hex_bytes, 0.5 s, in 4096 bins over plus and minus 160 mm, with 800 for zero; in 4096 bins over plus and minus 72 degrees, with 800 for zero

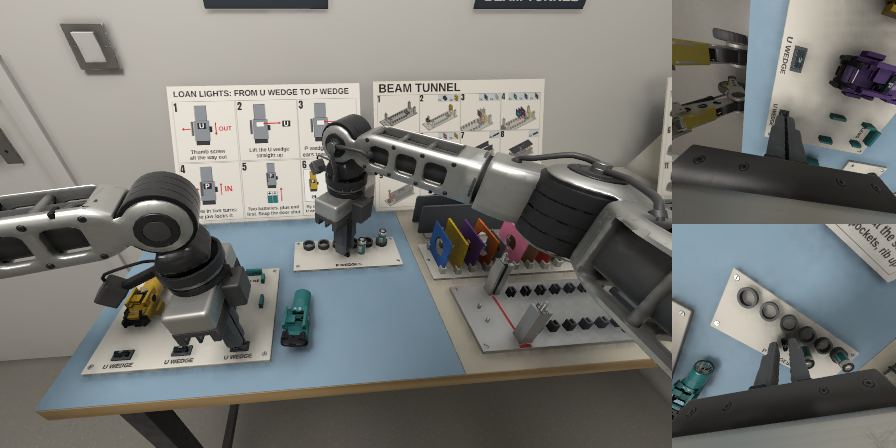R 17 361 421, 0 100 0, 63 0 78, 14. L -141 358 226, 11 99 1, -8 0 100, 2. Base. Camera 394, 0 60 80, 100 0 0

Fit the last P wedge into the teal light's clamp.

7FE804851800800800E018288048438027E7800FF8800800800
